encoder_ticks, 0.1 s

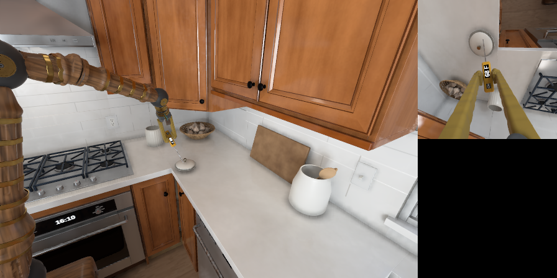R joints -27 10 104 22 44 97, 714 444 228, 23 41 -88, -96 -5 -27, 31. Camera 407 -644 723, 43 80 -42, 88 -48 -1
1744,2167,3229,2299,2551,3155,31

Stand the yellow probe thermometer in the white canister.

1727,2163,3234,2415,2524,3101,0
